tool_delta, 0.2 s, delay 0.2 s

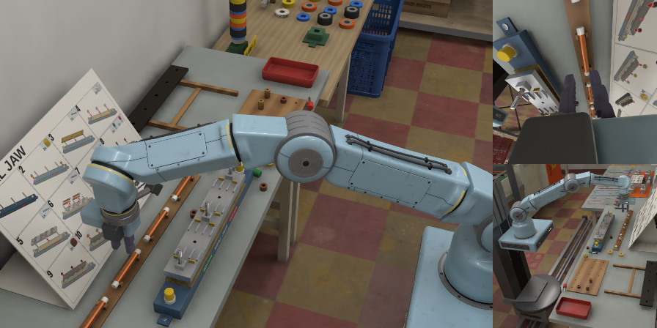R -230 904 795, 0 100 1, -93 0 36, 20. Base. Camera 1003, 0 66 75, 100 0 0

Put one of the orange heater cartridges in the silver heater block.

R499499499500500500500 B500591500
